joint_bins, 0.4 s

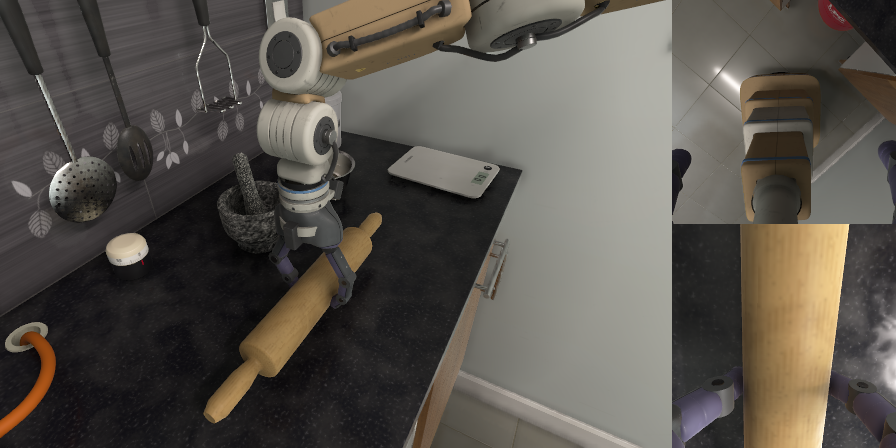R joints 85 0 122 40 66 21 88, 488 -376 968, -3 2 -100, -72 70 4, 48, tips 0 -31 146, 0 33 146. L joints 125 -14 -93 88 -79 34 -74, 283 -33 1226, 0 0 -100, 0 -100 0, 126, tips 0 75 146, 0 -74 147. Torso joints 670. Camera 565 38 1381, -21 -79 -58, -96 26 -1

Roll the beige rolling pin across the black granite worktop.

117 142 116 123 102 110 114 66 128 128 128 128 128 128 128 128 128 128 128 128 128 255 128 128 128 128 128 128 128
